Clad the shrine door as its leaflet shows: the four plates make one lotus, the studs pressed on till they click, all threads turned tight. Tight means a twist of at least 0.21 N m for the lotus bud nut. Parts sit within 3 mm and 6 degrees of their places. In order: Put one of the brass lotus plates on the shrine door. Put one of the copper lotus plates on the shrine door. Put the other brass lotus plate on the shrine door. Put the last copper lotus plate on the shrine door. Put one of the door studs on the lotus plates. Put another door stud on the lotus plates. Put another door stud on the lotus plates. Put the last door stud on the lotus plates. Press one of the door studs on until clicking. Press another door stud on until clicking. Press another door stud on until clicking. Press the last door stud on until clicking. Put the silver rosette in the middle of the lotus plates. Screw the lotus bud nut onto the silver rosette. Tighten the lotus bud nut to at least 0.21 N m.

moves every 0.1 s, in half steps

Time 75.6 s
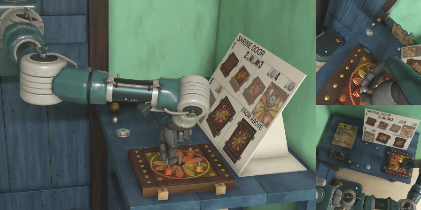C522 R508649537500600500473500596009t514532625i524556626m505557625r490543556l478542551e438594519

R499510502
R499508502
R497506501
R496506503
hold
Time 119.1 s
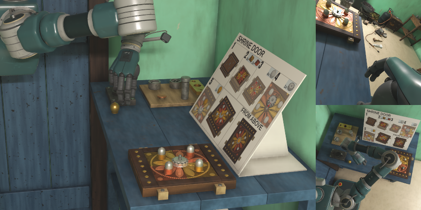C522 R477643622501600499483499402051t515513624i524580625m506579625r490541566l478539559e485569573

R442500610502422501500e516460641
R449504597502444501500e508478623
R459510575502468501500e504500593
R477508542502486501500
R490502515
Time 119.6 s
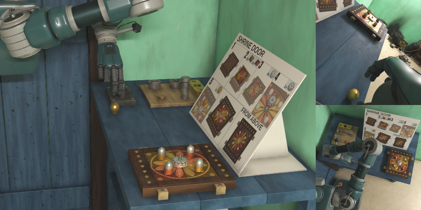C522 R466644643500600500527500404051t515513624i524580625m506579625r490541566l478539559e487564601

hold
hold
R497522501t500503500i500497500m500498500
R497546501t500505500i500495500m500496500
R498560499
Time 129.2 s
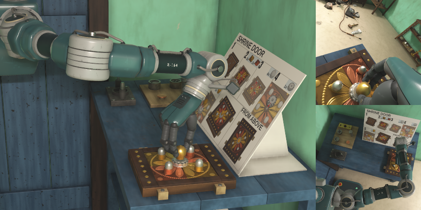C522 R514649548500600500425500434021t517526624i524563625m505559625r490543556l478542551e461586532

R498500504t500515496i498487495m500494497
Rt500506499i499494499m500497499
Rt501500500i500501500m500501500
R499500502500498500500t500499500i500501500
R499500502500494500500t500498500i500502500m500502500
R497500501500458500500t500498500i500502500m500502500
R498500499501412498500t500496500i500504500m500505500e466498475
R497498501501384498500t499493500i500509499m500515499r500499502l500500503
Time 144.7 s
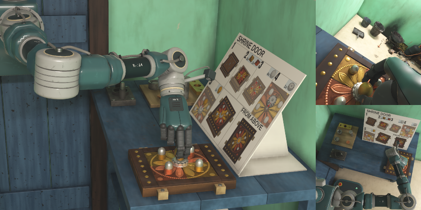C522 R515650548501600501506501400021t514527624i524564625m506564625r490543556l478541551e447592523

R498498504499624502500
R498498504499624502500
R498498504499602502500e549450540
R499496502499556502500
hold
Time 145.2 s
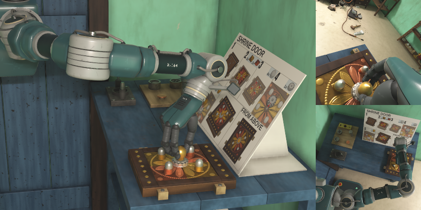C522 R515650548500600499426500433021t515528624i524564625m506564625r490543556l478541551e461586533

Rt504519494i498487496
hold
Rt502511497i499493498m500495498
Rt500501500i500499500m500499500
Rt500499500i500501500m500501500
Rt500499500i500502500m500502500
R497498501502476501500t500498500i500502500m500502500
R497498501500430500500t500498500i500503500m500502500
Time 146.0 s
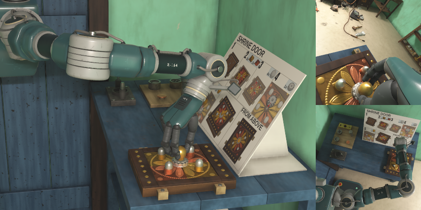C522 R515650548500600500433500426027t515525624i525567626m506567625r490543556l478541551e461586532

R497498501500394500500t500493500i499508500m500508500r500499502l500499502
R496498503500380500500m500509500r500498506l500498505
R496500503500378500500m500507500r500499505
R499498502500376500500m500502500r500499503
R499498502500376500500r500500502l501499503
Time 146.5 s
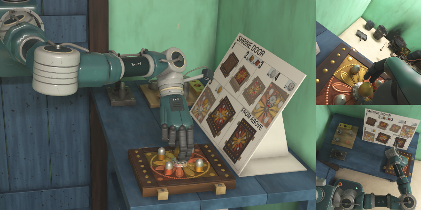C522 R515650548499600500534501406041t515519624i524574626m506575626r490541561l478539556e444591521

R497500501500376500500r500500502
R496500503501380498500r500500502l501499502e383552468
R496500503501384498500r500500502l500500502
R499500502501390498500r500500502e417512484
R498500499501400498500r500500502e441484491
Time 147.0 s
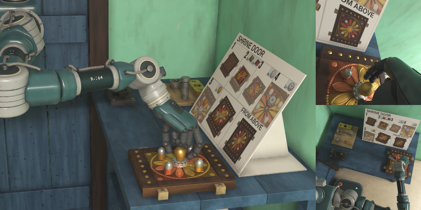C522 R515650548499600499598501480041t515518624i524574626m506575626r490541564l478539559e419600514

R498498499501410498500e463474493
R500496500503416499500r500499501
R498498499503418499500r500499501
R500498500503418499500
R500498500503416499500
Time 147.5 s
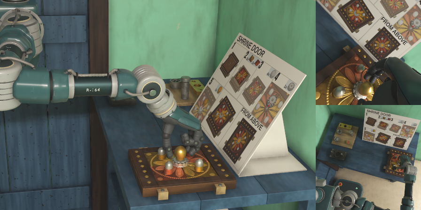C522 R515650548500600500585501553041t515518624i524574626m506575626r490540566l478539559e416596513

R499498502502410501500
R499498502500402500500
R498500504500392500500
R498498504500384500500
R498498504500378500500
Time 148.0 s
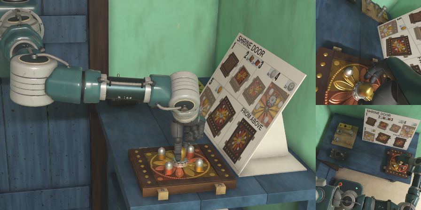C522 R515650548500600500508500600041t515518624i524574626m506575626r490540566l478539559e433595517

R499498502500376500500
R496498503499376502500
R495498502499376502500
R496498500497376501500
R497500501497376501500
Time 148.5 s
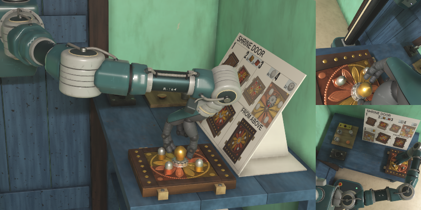C522 R515650548501600501415500553041t515518624i524574626m506575626r490540566l478539559e457594529

R497500501496376503500
R497498501496378503500e535444533
R498494499496414500500
R496498498497462501500
hold
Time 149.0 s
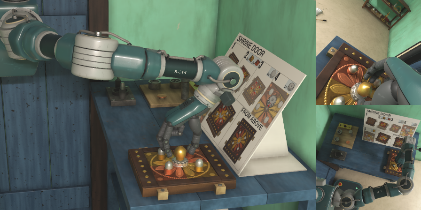C522 R515650548499600501401500484041t515518624i524574626m506575626r490540566l478539559e463587535

R497500501498500499500
R498498504
hold
R499498502500500500500t500501500i500497500m500498500
Rt500505500i500494500m500495500
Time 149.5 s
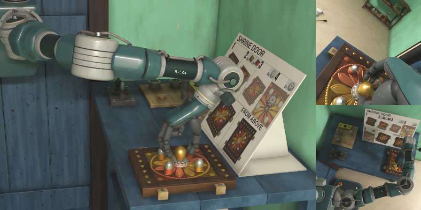C522 R515650548500600500401500484040t515519624i524573626m506574626r490540566l478539559e463587535

Rm500495500
R497498501500502500500i500494500m500495500
Rt500504500i500494500m501495500
Ri500494500m501495500
R496498503t500504500m500495500
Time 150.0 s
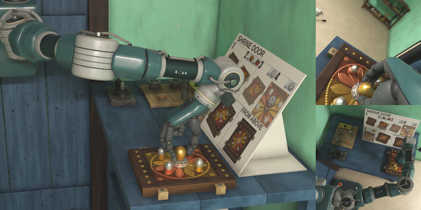C522 R515650548500600500401500485026t515525624i524565626m507566626r490540566l478539559e464587535

R496498503500502500500t500504500i500499499m500494500
Rt500502500i500496499m500498499
Rt501511498i499492498m500496498r500500498l501501499
R499500502498504499500t502515496i499490498m499494497r500500497l501501497
R499500502498542499500
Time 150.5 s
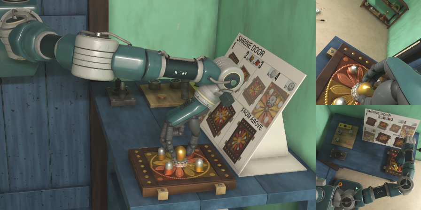C522 R515650548500600500401500489022t515527624i525564626m506564625r490540564l479539557e463587535

R497500501501588498500t502516496i498489497m500492497r500500497e495506493
R497500501501616498500t501515496m500492497r500500497l500500498
R497498501501622498500t501516496l500500498
R497500501501622498500t502518495i498488496m499491497r500500497l500501498
R497500501501622498500t503520494i497487496m500490496r500500497l500501498
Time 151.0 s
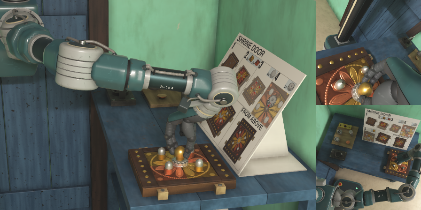C522 R515650548500600500439500579021t514527624i525563626m506564625r490540560l479540554e456590528

R497500501500624500500t503521493i497486496m500489496l500501498
R497500501500624500500m500490496r500501498l500501498
R497500501501624498500r500501498l500501498
R497500501499622497500
R497500501499616497500
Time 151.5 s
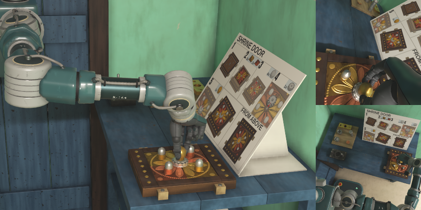C522 R515650548499600500542501591021t514527624i524563626m506563625r490541557l478542551e430595516

R497500501499606497500r499501499
R497500501499598497500
R497500501499590497500
R497500501498586499500r500502499e466524500
R497500501498586499500
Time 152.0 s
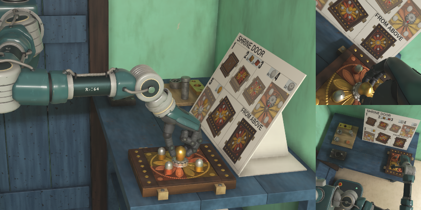C522 R515650548500600500596500530021t514527624i524563626m506563625r490542556l478542551e415598513

R497500501498588499500
R496500503500588500500
R496500503500592500500
R497500501500600500500
R496500503499608502500
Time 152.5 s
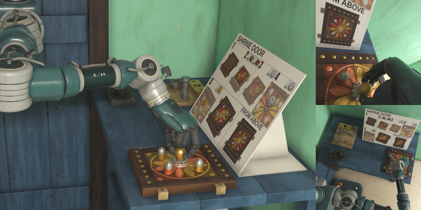C522 R515650548501600501586500449021t514527624i524563626m506563625r490543556l478542551e421597514

R498500504499616502500
R499500502499622502500
R497498501499624502500
R496498503499624502500
R496498503499624502500
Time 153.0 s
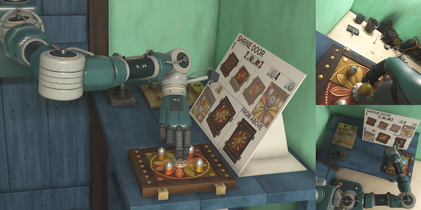C522 R515650548501600500496500400021t514526624i524563626m506563625r490543556l478542551e447593523

R496498503501624503500
R498500504502624501500
R498498504502606501500e550448541
R498496504500562500500t505522493i498487495
hold
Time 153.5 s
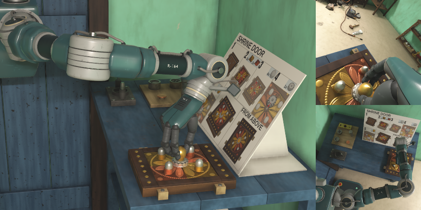C522 R515650548500600499425500434021t514527624i524562626m506563625r490543556l478542551e461586533

hold
Rt504519495i497489496m500492497
R499498502502498501500t501508499i499495499m500497499
Rt499500500i500500501m500501500
R499498502500490500500t500499500i500501500m500501500
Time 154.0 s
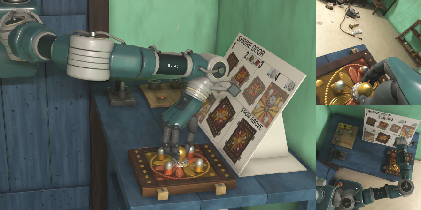C522 R515650548500600500425500433024t514525624i525564627m506565625r490543556l478542551e461586533

R499498502500450500500t500498500i500501500m500502500
R497500501500406500500t500498500i500502499m500502500
R496498503500382500500t500496499i500504499m500504499
R496498503500378500500t500492500i499511499m500509499r500499502l500500503e428516452
R499498502500378500500t501494500i499509500m500508500r500498506l500499503
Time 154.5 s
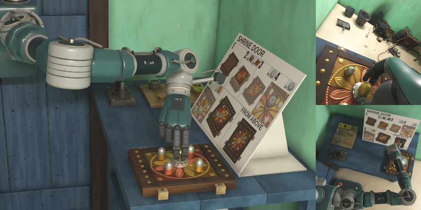C522 R515650548500600500503500400037t514520624i524572625m506572625r490543557l478542552e451588525

R497500501500378500500t501497501r500498504l501498506
R497500501500376500500i500501500m500501500r500498507
R497500501500378500500t500501500l500500503
R496500503501382498500r500499505l500500502e389546473
R496500503503386499500r500500502l500500502e405530482
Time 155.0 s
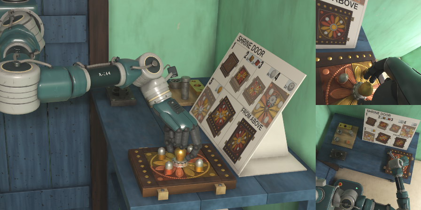C522 R515650548499600500590501456041t515519624i524575626m506575625r490540565l478540558e425598515

R497500501503396499500e429504488
R499498497501408498500e452482492
R498498499501414498500l501499501
R500498500503416499500
R500500500503416499500
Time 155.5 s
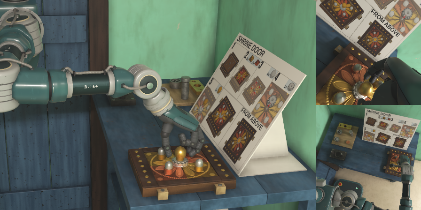C522 R515650548499600499594501535041t515519624i524575626m506575625r490540566l479539560e415597513

R500498500503414499500
R499500502502410501500
R499498502502404501500
R499498502500396500500
R496498503500386500500
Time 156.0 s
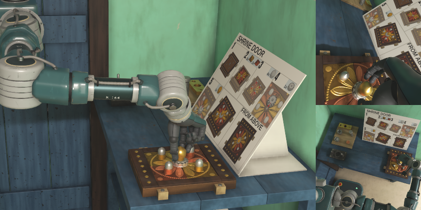C522 R515650548500600500535500594041t515519624i524575626m506575625r490540566l479539560e427595515

R496500503500380500500
R498500504500376500500
R496498503499376502500
R496498503499376502500
R496498500497376501500
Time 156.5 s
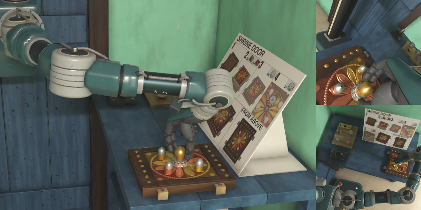C522 R515650548501600501433500574041t515519624i524575626m506575625r490540566l479539560e452593526

R496500500497376501500
R496500500496376503500
R497498501496376503500e540458536
R497496501497402501500
R498496499497448501500e509474512
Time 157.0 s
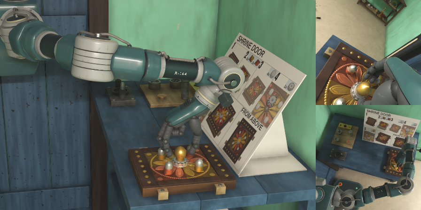C522 R515650548500600501401500487041t515519624i524575626m506575625r490540566l479539560e463587534

hold
hold
R497498501498500499500
R496498503
hold
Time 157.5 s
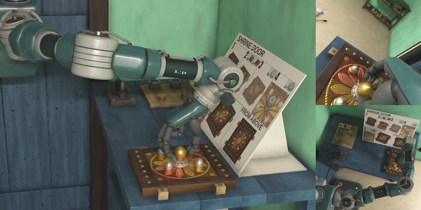C522 R515650548500600500401500484041t515519624i524575626m506575625r490540566l479539560e463586535

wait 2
Rt500503500i500497500m500498500
R499498502500502500500t500505500i500495500m500496500
Ri500494500m500496500
Rt500504500i500494500m500496500
Rt500504500i500494500m500496500
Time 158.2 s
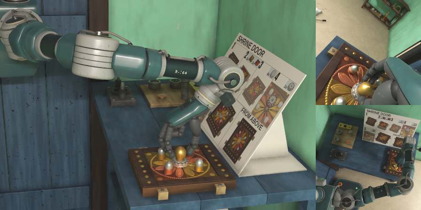C522 R515650548500600500401500485030t515524624i524568626m506570625r490540566l479539560e464586535

R497500501500502500500t500504500i500494500m500496500
Rt500504500i500494500m500496500
Rt500499500i500499500m500496501
R496498503500502500500m500496500
R496498503500510500500t500502500i499496499m500500499
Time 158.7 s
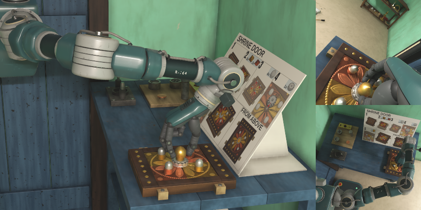C522 R515650548499600500401499487026t515524625i524565626m506565626r490540566l479539560e464586535

R497500501499546497500t501515496i498490497m500495497r500500499l500500499
R497500501499588497500t502526492i498485495m500490495r500500497l500500497
R497500501500610500500t503526492i498485495m499488496l501500497
R497498501502614501500t505527491i497485495m499488496r500500497e467510473
R496498503501614498500t506529489i497484494m499487495r500500497l501501497
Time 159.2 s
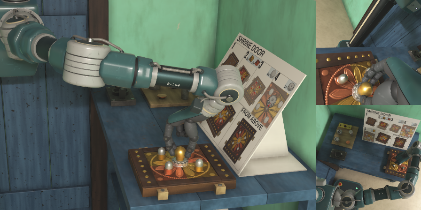C522 R515650548499600500422500563021t512528624i525563625m506564625r490540562l480539557e459589531

R496498503499616497500t507532487i496482493m500486494
R496498503501616498500t507534486i496481493m500485493r500500497
R497500501501616498500i496481493r500500497l500500498
R497500501501614498500l500500498
R497500501500614500500
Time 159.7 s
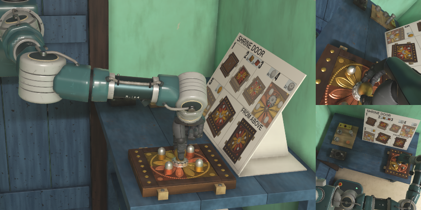C522 R515650548499600500514500599020t513528624i525563625m506564624r491540558l479540553e437594518

R497500501500612500500t508533486r500501498l500501498e401528473
R497500501499610497500
R497500501499602497500e424526488
R498500504499594497500i496480493r499502499l500501499
R498500504498588499500
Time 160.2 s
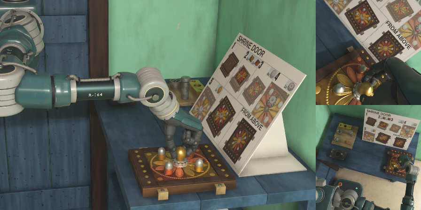C522 R515650548500600500587500549020t514528624i526563626m506564624r490541556l479541551e417599514

R498498504498586499500
R499498502500586500500e496498500
R498500504498588499500
R498500504498592499500
R499498502497598501500t509533486i494480492m499486494r500501500
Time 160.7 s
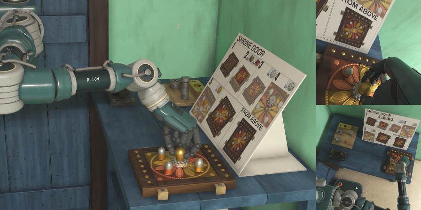C522 R515650548500600501596500473020t513528624i526563626m506564624r490542556l478542551e417598513

R499498502499606502500
R499498502497608501500
R499498502497596501500
R499498502497582501500
R497498501499576502500e571484528
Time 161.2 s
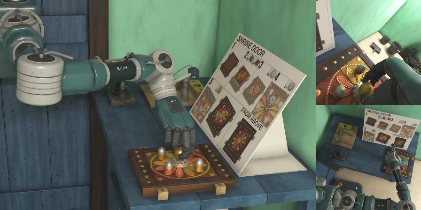C522 R515650548501600501545500410020t513528624i523563626m505564624r490543556l478542551e436595518

R497498501499574502500
R497498501499574502500
R496498500499566502500
R495498502499540502500
R495498502499516502500t514533486
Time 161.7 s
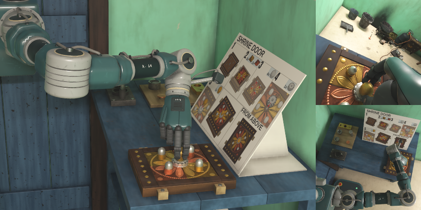C522 R516650548500600500497500400019t509529623i524562625m505565625r490543556l478542551e450593524

hold
hold
R493498501500494500500t511522492i498487495m500490496
R493498501500486500500t503505499i499497499m500497499
R495498502500480500500t500499500i500501500m500501500
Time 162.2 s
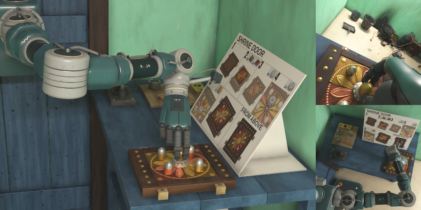C522 R515650548501600500502500400021t511527624i525563626m505565625r490543556l478542551e449593524

R496498500499480502500t499499500i499501500m500502500
R497498501499484502500t498499500i499501500m500503500
R497494501500488500500t499499500i499502500m500503500
R499468502t501495499i500508499m500507500r500499502l500499501
R496436503500496500500t504488500i500514499m501512500r500498504l501497503
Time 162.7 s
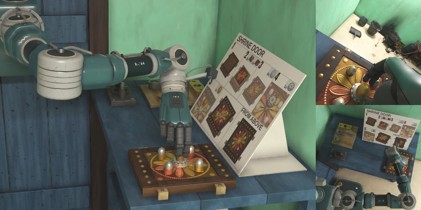C522 R515646548500600500513500401032t510523624i524569625m505571625r490542557l478541551e446593522

R490412506500490500500t505488500m501511500r500499503l500498505
R484404509500482500500t504493500m501506500r500499506
R478422511500482500500t502498500l500500502
R480446512500484500500r500499505l500501503
R481460510500484500500
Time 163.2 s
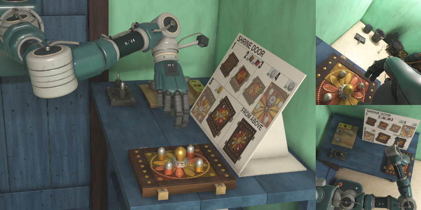C522 R511628550500600500526500404051t515514624i524580625m506579625r490540564l478540557e442591521

R482462508500484500500r500500502l500500503
R483464511500486500500r500500501
R484470509500490500500
R484474509500492500500l501500501
R484474507502492501500
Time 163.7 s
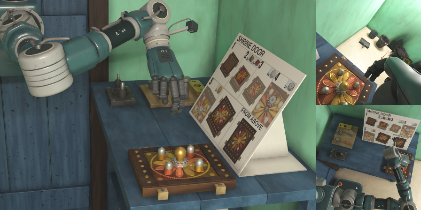C522 R507620552500600500536500407051t515514624i524580625m506579625r490540566l478539559e439589519

R486478508
R490488506500498500500
hold
hold
hold
hold
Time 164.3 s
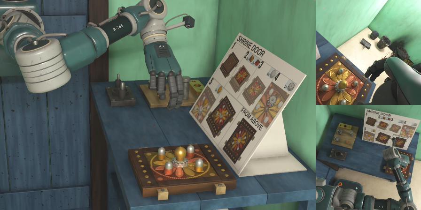C522 R506618552500600500538500407051t515514624i524580625m506579625r490540566l479539560e438587519

hold
R497496501
hold
R496496503
hold
hold
